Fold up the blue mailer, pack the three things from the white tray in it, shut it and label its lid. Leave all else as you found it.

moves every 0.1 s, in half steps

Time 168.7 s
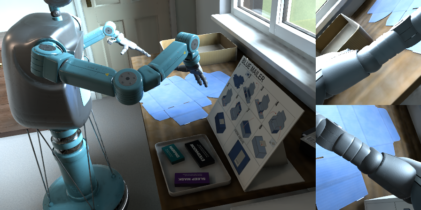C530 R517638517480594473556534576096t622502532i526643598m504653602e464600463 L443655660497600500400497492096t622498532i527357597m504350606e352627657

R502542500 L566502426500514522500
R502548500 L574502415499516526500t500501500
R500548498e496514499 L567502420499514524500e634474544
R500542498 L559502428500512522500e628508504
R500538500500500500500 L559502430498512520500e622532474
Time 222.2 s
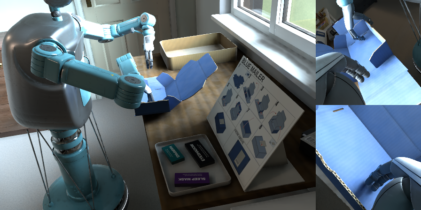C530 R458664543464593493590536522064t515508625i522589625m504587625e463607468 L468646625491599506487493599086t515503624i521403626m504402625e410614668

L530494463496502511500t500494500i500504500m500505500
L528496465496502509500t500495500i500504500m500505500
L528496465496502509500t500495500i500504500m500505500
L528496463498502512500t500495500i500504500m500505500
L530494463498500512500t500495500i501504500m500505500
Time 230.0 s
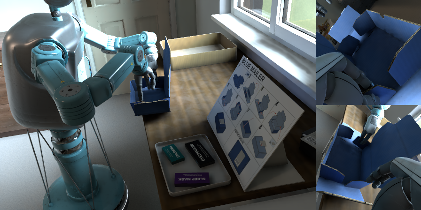C530 R472629508500600500533500594082t515498625i521595626m504595625e433588422 L477660593513599501493500600000t516463624i521452625m505450625e415627656

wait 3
R500500500
hold
hold
R505510485511492498500t500504500i500496500m500495500 L504504503499500504500
R513522468523482497500t500509500i500490500m500489500 L504502503501500506500
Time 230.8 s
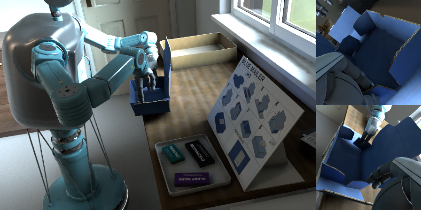C530 R472630507500600502531498595080t515499625i521595626m504594625e431588421 L477660593513599500493501600000t516463624i521452625m505450625e415627656

R520534451532474494500t500510500i500489500m500488500 L506502501500500508500
R526542442536470493500t500509500i500490500m500495500
R529554449540472492500t500502500i500496500m500496500 L504504501499498506500
R528570465544476493500t500502500i500497500
R520578490544484493500t500502500
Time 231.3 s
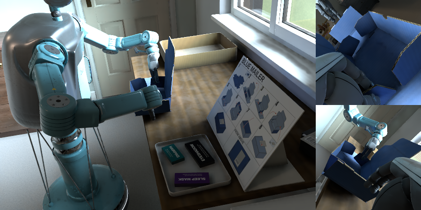C530 R479645496501592540506460591057t515509625i521582626m504582625e422593417 L478659593509600500492501600000t516463624i521452625m505450625e417627655

R515572517544494493500 L502504502502500502500
R506550540540500496500t500499500
R499518553533500497500t500504499i500496499m500497499e503562523
R496492560525500497500t500500499i500500499m500499500e498558522
R496482560519500498500t500504500i500498500m500499500e496550522
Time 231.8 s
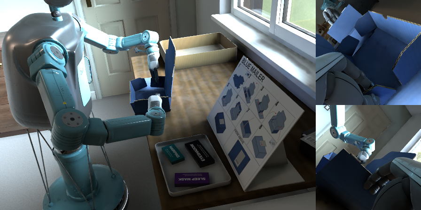C530 R480651509503575566504434575052t515512624i521579625m504580625e424609422 L478659593509600500493500600000t516463624i521452625m505450625e417626655

R494482558516500499500t500499500i500503500m500501500e498544522
R495486556515500499500m500501500e499544524
R496492548510500500500t500499500i500502500e500540522 L500508502500500500500
R496496538508500500500e500530518 L496510501501500496500
R496498528506498499500e501524516 L494514501502500492500
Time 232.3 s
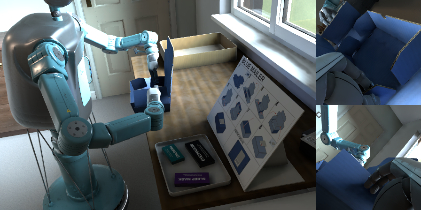C530 R479648521503567574503426567054t515512624i521581625m504581625e424620428 L477660593512599501493500600000t516463624i521452625m505450625e416627655

R500500520506496499500e502524519 L492518500502500488500
R502502521506494499500e503528523 L491518502502500490500m499510495
R501504525508492500500e506534532 L496518501501498494500
R500504531508492500500e508532532 L500516502m501507496
R500504533506494501500i500501501 Lm502503499
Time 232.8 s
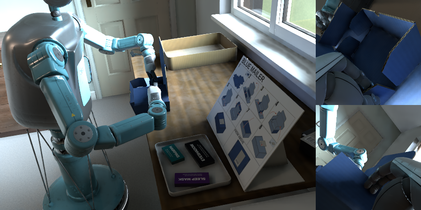C530 R478648528499562578499422562054t515512624i521581625m504581625e425628435 L476661593520598501492500600000t516462624i521451625m503450625e412628657

R500504533 L501512504500500502500m502504498
R500504533 Lt506468484i497523488m501508497
R498506530i500501500
R499506524
R500506518496500499500
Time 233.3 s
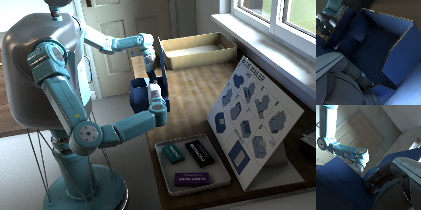C530 R478649535498562578499422562056t515511624i521582626m504581625e427631439 L476661593520598501493500600000t516462623i522451625m504450626e411628657

R499508514488500500500t500502500 Lt505468484i496522488m501509495
R499512516476500499500
R498512518464500499500t501506500i500497500m500498500
R498512518457500499500t501508500m500497500
R499514516457500499500
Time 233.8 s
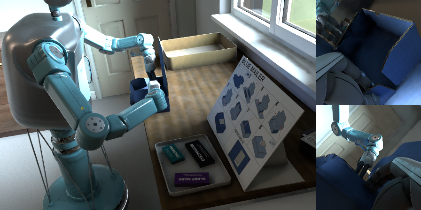C530 R478652538499581558498442581053t515514624i521581626m504583625e434623438 L476661593520598501493500600000t516462623i522451625m505450625e411628657

R500522512461500500500i500496499m500495499e545454501
R500528510469500500500
R501534504473500501500t501504499i500495499m500494499
R500532500478498500500t500502500i500497500m500495500
R501530496473496501500t501500500i500499500
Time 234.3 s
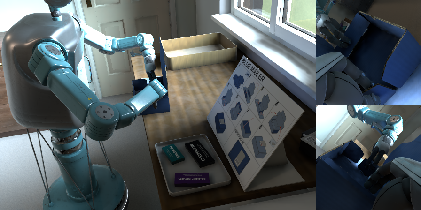C530 R478658539499592538497462592046t515518624i521579625m504580625e443616439 L476661593520598501493501600000t516462623i522451625m505450625e411628657

R503520495465494499500t500498500m500499500
R506514491462494498500t500495500i500502500m500501500
R506518491460492498500t500495500i500502500m500502500
R506524493464494499500i500502501m500502501
R505522495474498499500t500498500
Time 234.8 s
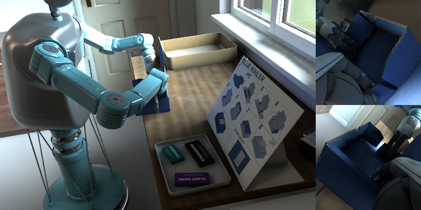C530 R479664536500600504491496600055t515513624i521583626m504583625e451610446 L476661593520598501493501600000t516462623i522451625m505450625e411628657

R505516495484500499500
hold
Ri500498499m500498500
hold
Ri500497499m500497500
Rt502516500i500501500m500501499
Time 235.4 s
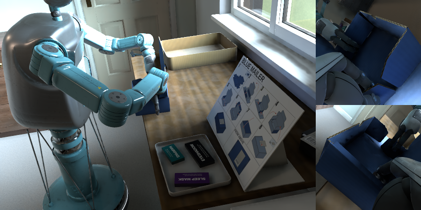C530 R479665535500600500491500600054t515513624i521582625m504583626e453610448 L476661593520598501493501600000t516462623i522451625m505450625e411628657

Rt501518501i500494500m500494499
Rt501518500i500488500m500487500
Rt501513500
Ri500492500
Rt501504500
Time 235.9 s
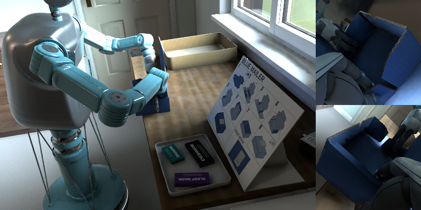C530 R479665535500600500491500600023t517536625i521573626m504573626e453610448 L476661593520598501493501600000t516462623i522451625m505450625e411628657

Ri500498500m500497499 Lt504469484m500510495
hold
Ri500498500
Lm502507496
hold
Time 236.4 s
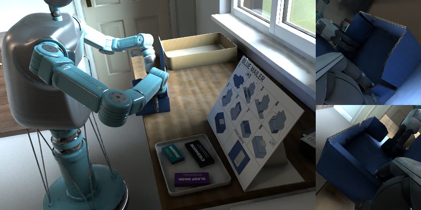C530 R479665535500600500491500600022t518536625i521573626m504573626e453610448 L476661593520598501493501600000t516463623i522452625m504450625e411628657

hold
Ri500491501m500489500 Lm500509496
Ri500492501m500490501 Lm500510495
hold
Lm502507497
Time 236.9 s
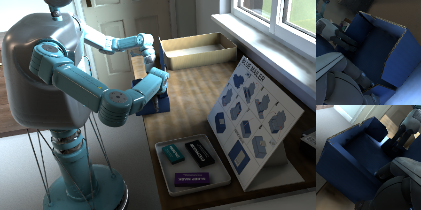C530 R479665535500600500491500600016t518536625i521568627m504568628e453610448 L476661593520598501493501600000t516462623i522452625m503450625e411628657

hold
Lm501508496
Lt504469485m501510495
Rt499500500
hold
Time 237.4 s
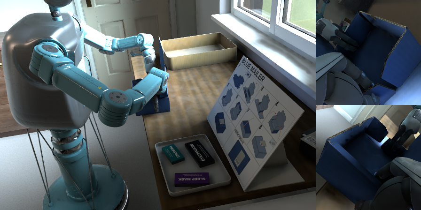C530 R479665535500600500491500600016t518536625i521568627m504568628e453610448 L476661593520598501493501600000t516462623i522451625m505450625e411628657

Rt500500499 Lm500511494
Rt501500500
Lm498512493
Rt498501500i500492498m500493497 Li496522488m497514492
Rt497505500
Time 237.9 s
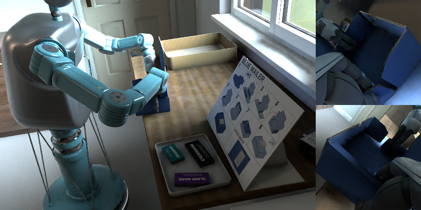C530 R479665535500600500491500600015t517536625i521566627m503566627e453610448 L476661593520598501493501600000t516463624i522452625m506450625e411628657

hold
Rt501512495i499487496m501492497 Lt505469485m500510495
Rt503524488i499479492m501488495 Lm501508495
Rt505533481i498473488m501485493
Rt505532483i498475489 Lm500510495
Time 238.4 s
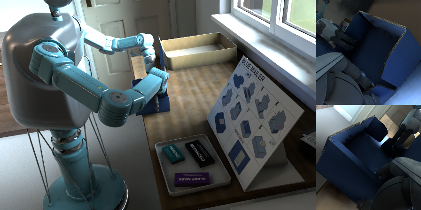C530 R479665535500600500492500600007t517540623i524561626m504562625e453610448 L476661593520598501493501600000t516463624i522452625m506450625e411628657

hold
Rm500488495
hold
Lm501509495
hold
R498500500500496502500 L500508502502498502500
R498500500500494502500 L496506501502496502500
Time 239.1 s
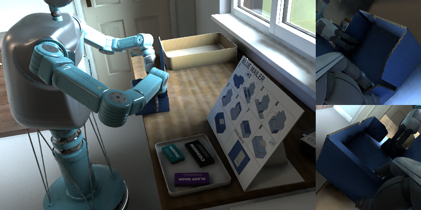C530 R479665535500600500491500600007t519539624i528560625m504561625e453610448 L476661593520598501492500600000t515463624i522452625m505450626e411628657

R500500500500492500500i492476489 L488504500500494502500
R500500502500490500500 L482504500500490502500
R500500502500490500500 L484504501500490502500m500510494
R500500502500492502500t505532482 L488504500502494502500
L494506499502496502500
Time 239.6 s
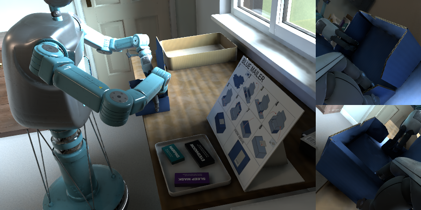C530 R479665535500600500484500599007t517540624i522561625m503561625e453610449 L472661593519598502486500599000t515463624i522452625m503450625e408628659

L498508500t506469485m501508496
R500500500 L498510502
hold
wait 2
Rt502517493i499487496m501494498
Rt500500501i500499500m500499500
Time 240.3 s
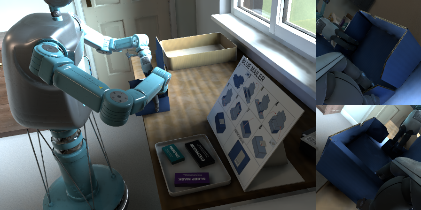C530 R479665535500600500483500599008t517539624i522562626m503562626e454610449 L472661593519598503485500599000t515463624i521452625m503450625e408628659

Rt500499500i500501500m500501500 L500510500500500502500
Rt500499499i500501499m500501499
Rt500499499i500502499m500502499
Rt500498500i500502500m500502500
Rt500492500i499504500m500505500 Li496523487
